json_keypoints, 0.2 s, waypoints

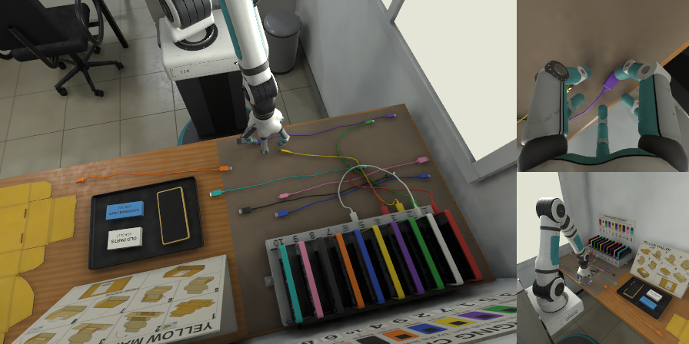R 374 168 841, 0 9 -100, -95 31 2, 65, tips 0 -41 146, 40 -13 144, 24 33 146, -24 32 147, -40 -13 146. Base. Camera 803 66 1599, -38 6 -92, 20 98 -2
{"arm": {"points": [373.6, 157.3, 960.7, 414.5, 154.5, 840.1, 333.7, 181.1, 842.1], "thumb": [0.0, -41.2, 146.3], "index": [39.9, -12.8, 144.5], "middle": [23.7, 33.0, 146.5], "ring": [-23.6, 32.0, 146.9], "little": [-39.5, -12.5, 146.4]}, "base": [0.0, 0.0, 0.000]}

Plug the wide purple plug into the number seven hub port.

{"arm": {"points": [372.7, 160.0, 954.6, 409.3, 158.4, 834.0, 336.2, 182.1, 836.0], "thumb": [0.0, -37.3, 146.3], "index": [38.4, -12.8, 146.4], "middle": [20.7, 29.1, 146.4], "ring": [-20.2, 28.1, 146.8], "little": [-35.6, -11.6, 146.4]}, "base": [0.3, -0.5, 0.000]}
